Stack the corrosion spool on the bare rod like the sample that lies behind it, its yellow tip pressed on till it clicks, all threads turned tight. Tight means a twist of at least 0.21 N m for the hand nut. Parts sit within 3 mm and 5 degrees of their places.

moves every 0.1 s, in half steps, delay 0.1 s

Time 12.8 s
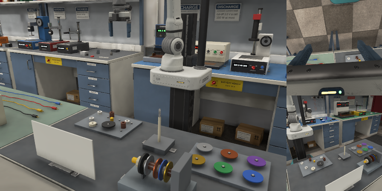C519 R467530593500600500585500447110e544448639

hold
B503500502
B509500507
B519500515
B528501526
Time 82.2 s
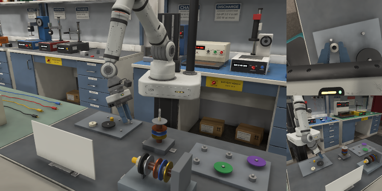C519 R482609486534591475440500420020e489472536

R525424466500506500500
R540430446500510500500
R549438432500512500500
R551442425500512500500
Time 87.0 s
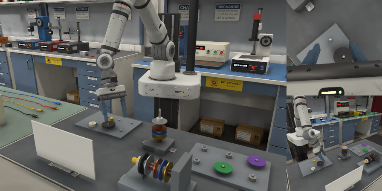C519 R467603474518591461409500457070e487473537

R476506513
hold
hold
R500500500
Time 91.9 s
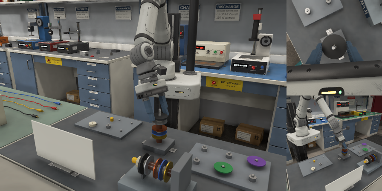C519 R514588443527591467423500437056e513471527

hold
hold
R500500500500500500510
hold
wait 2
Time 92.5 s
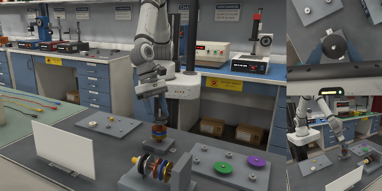C519 R514588442527591467423500436062e513471527

hold
hold
R495494505
R489482515
R476462530500498500500
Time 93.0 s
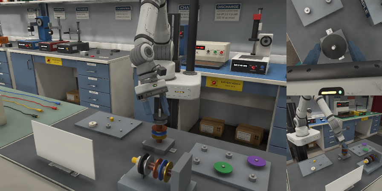C519 R513587443527591467423500436066e513470529

R459442548500496500500
R440442556503478503500
R426462557508452509500
R418486548511432512500
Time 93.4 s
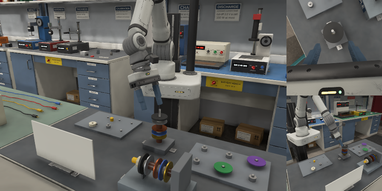C519 R504577453528591471429499429066e509464537

R417504542511422514500
R419510540509418514500
R418512538506418517500
R418512538504418518500
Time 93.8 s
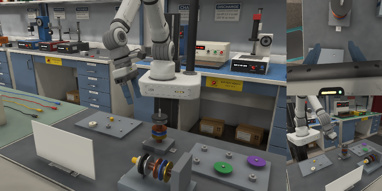C519 R488577461529596493476500403066e502468534

R421510540500418518500
R420510538498418517500
R420510538496420517500
R420512538493420516500
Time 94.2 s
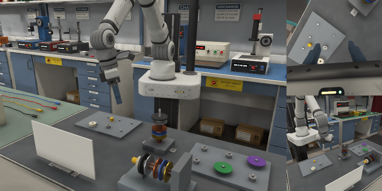C519 R471580469517598505533500406066e498470534

R420514538491420514500
R420528538488422513500
R424550535488428511500
R435574530491442508500
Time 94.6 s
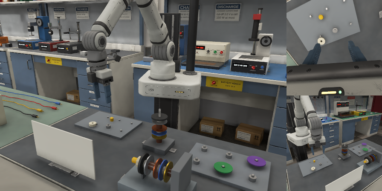C519 R455584477504600504577499436066e492471537

R452594523495462505500
R468590515497480503500
R482568510497490503500
R491538504
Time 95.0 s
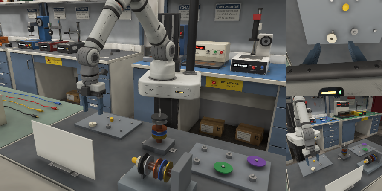C519 R446602481501600501590500457066e485478532

R497514503
R498502500500500500500
hold
hold
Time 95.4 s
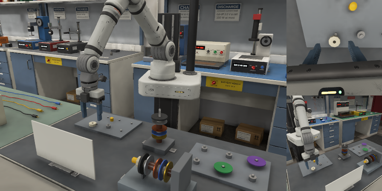C519 R445605481500600500591500458066e484479532

R502516500500500500478
R502532500
R502540500
R500532498
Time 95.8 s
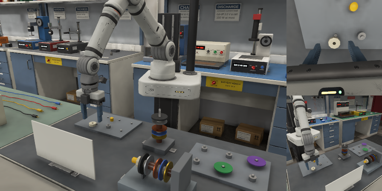C519 R445609481500600500591500458058e482481530

R500520500
hold
hold
hold
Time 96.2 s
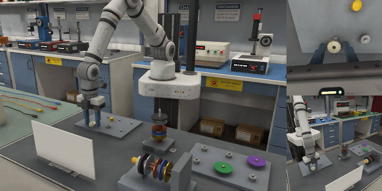C519 R445612481500600500591500458044e482483529

R500498500500500500460
R500498500500500500460
R500500500500500500460
R500500502500500500464
hold
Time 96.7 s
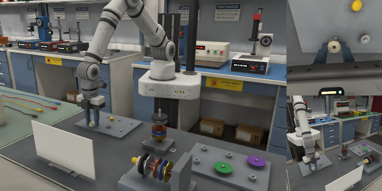C519 R445612481500600500591500458031e482483529

hold
R500492500
R500474500
R509452496500488500500
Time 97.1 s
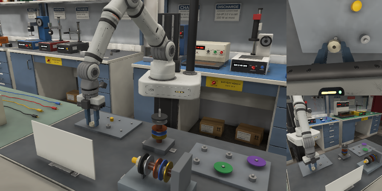C519 R445611481500600500591500458031e482482530

R524432489500466500500
R541432481500444500500
R552448474500428500500
R556466474502420500500
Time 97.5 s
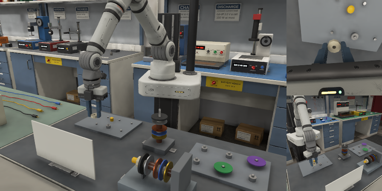C519 R450599478500600500599500484031e490475533

R558472473502416500500
R557472471500416498500
R558472473500416498500
R558474473500416498500
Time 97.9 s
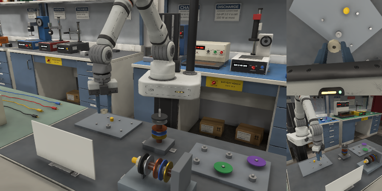C519 R462593473500600500591500542031e497472532

R559474471500416500500
R559472471500418500500
R557472471500418500500
R558474473500416498500
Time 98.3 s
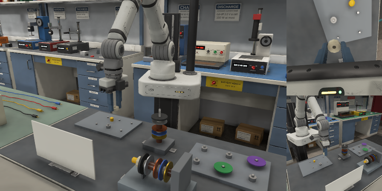C519 R474588467499600500553500585031e504469532

R558472473500416498500
R558472473500416498500
R557474471500416500500
R557474471500416500500
